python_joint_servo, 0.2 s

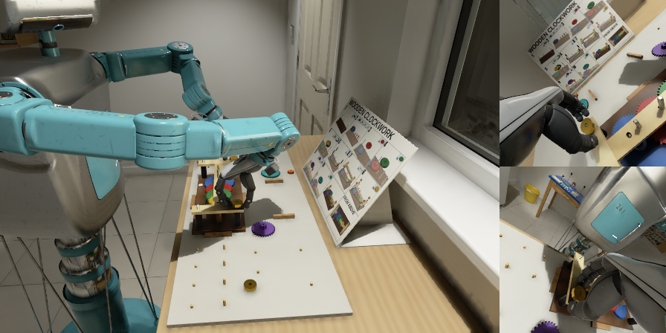R joints 93 17 -99 54 125 -100 -123, 488 -133 94, -1 1 -100, -94 34 1, 37, tips 15 21 124, 24 73 125, 6 73 125. L joints 100 40 -108 120 46 -72 91, 487 138 95, 0 -1 -100, -100 0 0, 37, tips 15 -20 124, 24 -72 126, 6 -73 125. Torso joints 321. Base. Camera 480 -863 564, 5 89 -45, 100 -6 -1
right.servo_j([1.623, 0.290, -1.734, 0.945, 2.179, -1.748, -2.141])
right.gripper.move(0.037)
right.move_thumb(0.015, 0.021, 0.124)
right.move_index(0.024, 0.073, 0.125)
right.move_middle(0.006, 0.073, 0.125)
left.servo_j([1.743, 0.700, -1.885, 2.093, 0.801, -1.255, 1.596])
left.gripper.move(0.037)
left.move_thumb(0.015, -0.020, 0.124)
left.move_index(0.024, -0.072, 0.126)
left.move_middle(0.006, -0.073, 0.125)
torso.move(0.321)
base.move(0.000, 0.000, 0.000)

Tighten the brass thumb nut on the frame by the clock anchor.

right.servo_j([1.638, 0.161, -1.774, 0.865, 2.034, -1.921, -2.525])
left.servo_j([1.688, 0.544, -1.811, 2.015, 0.869, -1.614, 1.996])
left.move_middle(0.006, -0.072, 0.125)
